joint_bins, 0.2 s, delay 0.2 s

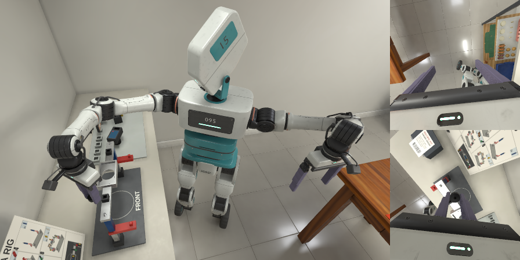R joints 109 38 -91 59 -83 107 -146, 567 -328 313, 0 0 -100, -20 -98 0, 30. L joints 168 79 -135 111 -66 115 -119, 316 416 348, 0 0 -100, 48 -88 0, 128. Torso joints 398. Base. Camera 853 91 989, -73 -16 -67, -25 97 4

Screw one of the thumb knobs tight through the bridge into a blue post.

128 128 128 127 128 128 127 0 127 127 128 127 128 127 127 255 128 130 128 130
